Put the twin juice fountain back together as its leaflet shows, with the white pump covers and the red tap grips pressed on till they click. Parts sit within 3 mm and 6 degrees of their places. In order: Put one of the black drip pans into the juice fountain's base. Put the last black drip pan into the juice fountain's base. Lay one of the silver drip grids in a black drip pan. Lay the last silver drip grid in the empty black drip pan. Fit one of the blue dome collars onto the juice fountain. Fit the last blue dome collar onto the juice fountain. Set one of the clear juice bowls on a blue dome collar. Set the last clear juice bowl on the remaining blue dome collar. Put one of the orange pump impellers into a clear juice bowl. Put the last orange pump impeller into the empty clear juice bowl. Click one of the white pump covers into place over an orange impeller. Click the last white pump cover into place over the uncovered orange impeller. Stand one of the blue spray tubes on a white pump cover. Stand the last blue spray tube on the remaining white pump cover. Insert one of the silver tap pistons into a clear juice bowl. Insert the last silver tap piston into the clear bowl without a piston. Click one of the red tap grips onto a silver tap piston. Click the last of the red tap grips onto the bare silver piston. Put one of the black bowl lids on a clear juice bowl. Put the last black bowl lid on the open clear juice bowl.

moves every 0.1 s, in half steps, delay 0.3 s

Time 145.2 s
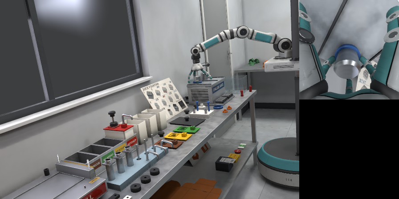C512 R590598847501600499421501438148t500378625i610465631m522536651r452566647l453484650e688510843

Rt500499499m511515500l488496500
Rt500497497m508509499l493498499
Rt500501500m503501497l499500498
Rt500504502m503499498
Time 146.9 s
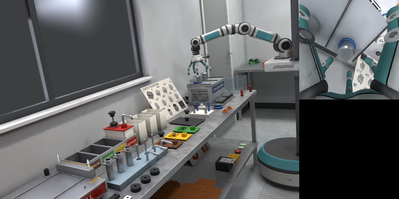C512 R592579844501600499421501439155t500383629i610465631m534546647r452566647l446483647e693501842

R577516406500508500500
R579516404500510500500
R579518404500510500500
R575526404500510500500
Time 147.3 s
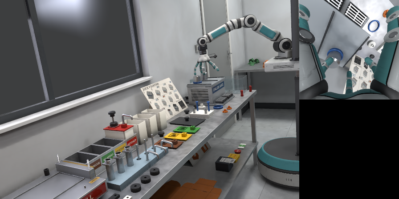C512 R604581829501600500418500443155t500383629i610465631m534546647r452566647l446483647e701490836

R569536404498512500500
R552554411498512500500
R532572421500512500500
R502590438500514498500
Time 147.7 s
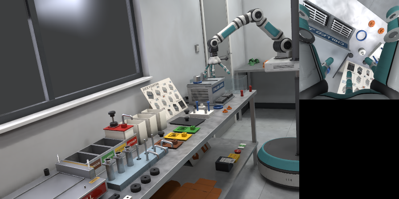C512 R621586807500600500414500450155t500383629i610465631m534546647r452566647l446483647e711481828

R477600455498514500500
R459602475498512500500
R452592489498508502500
R460570499500506502500
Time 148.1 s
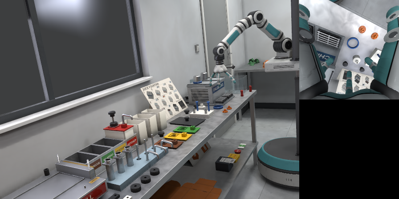C512 R623607790501600500408501460155t500383629i610465631m534546647r452566647l446483647e705489818

R472544503500504502500
R486520502
hold
hold
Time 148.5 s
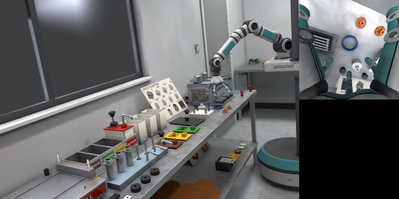C512 R615623789501600500406501465155t500383629i610465631m534546647r452566647l446483647e695503816

hold
Rt500507505i494502505r504494500
Rt500521515i487504510r508488502
Rt500523515i482505512r508488502
Rt500529515i482506511r508489501
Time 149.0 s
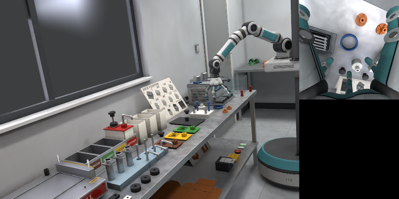C512 R614624789500600500406500465154t500383629i610465631m534546647r452566647l446483647e695504816

Rt500521509i481506509r506492500
Rt500517505i481506508r504494499
Rt500511502i483506506r504495498
Rt500508500i487504503
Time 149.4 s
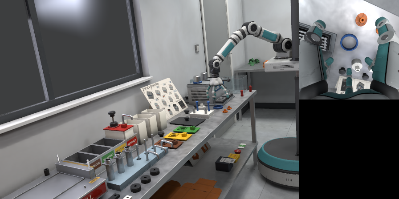C512 R614624789500600500406500465125t500411646i592470643m534546647r462553649l446483647e695504816

Rt500509500i491503501
Rt500511499i493502500
Rt500512498i493502500
Rt500512497i493502499
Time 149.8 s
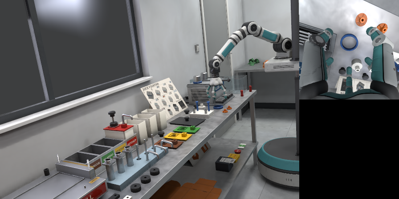C512 R614624789500600500406500465110t500426649i573476650m534546647r466547647l446483647e695504816

Ri493502499
Ri494502499
Rt500501500i494502499
Ri494502498
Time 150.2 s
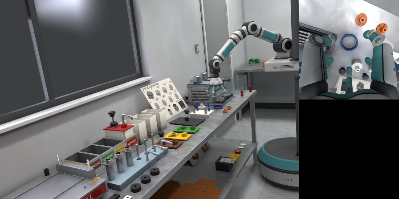C512 R614624789500600500406500465099t500442647i563479649m534546647r466547647l446483647e695504816

Ri494502498
hold
hold
R502512500
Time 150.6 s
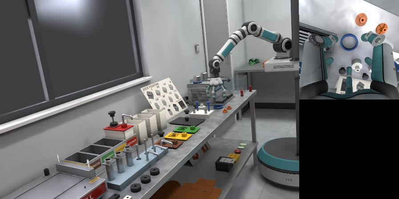C512 R614624789500600500406500465098t500443647i556482647m534546647r466547647l446483647e695504816

R502530500
R502552502
R502564502
R502564502
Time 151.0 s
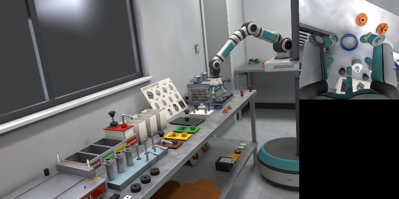C512 R614626789500600500406500465098t500443647i554482646m534546647r466547647l446483647e694505815

R502554500
R502540500
R504528500
R504514500
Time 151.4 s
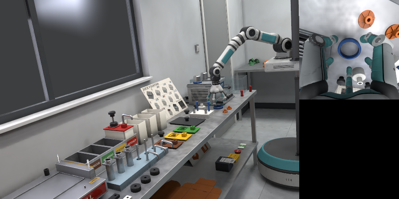C512 R614640789500600500406500465098t500443647i554482646m534546647r466547647l446483647e691513814

hold
hold
Rt500502500i498501500m499499500r501498500l502500500
Rt500505500i495502500m497496500r503496500l505501500
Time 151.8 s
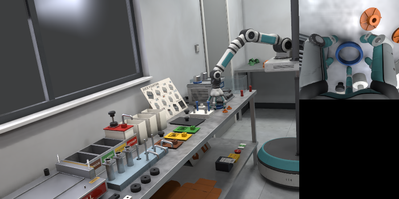C512 R614645789500600500406500465098t500443647i554482646m534546647r466547647l446483647e689517814

Rt500508500i492503500m495493500r505493500l508503500
Rt500510500i490503500m493491500r506491500l510503500
Rt500511500i489504500m493490500r507490500l511504500
Rt500512500i489504500m493490500r507490500l512504500
Rt500503499i496501499m497496498r503496499l505502499
Rt500508498i489503497m493490496r507491497l511503497
